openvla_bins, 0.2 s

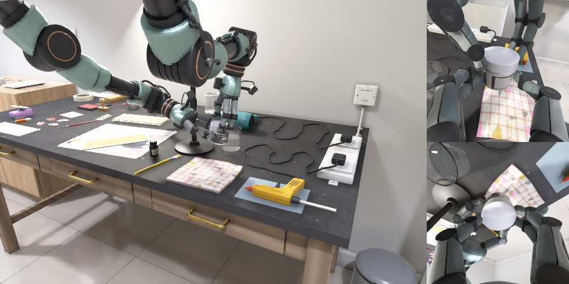R 20 -53 871, -22 91 35, 29 41 -87, 49, tips 0 -33 145, 12 34 147, -12 33 147. L 4 -25 888, 85 49 -20, -36 27 -89, 49, tips 0 34 145, 12 -32 145, -12 -32 146. Camera 406, 0 -93 -36

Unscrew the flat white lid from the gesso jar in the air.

127 128 127 146 58 101 70 128 128 128 128 127 127 128 128 128 129 128 128 128 128 128 0 128 128 128 128 127 128 128 127 128
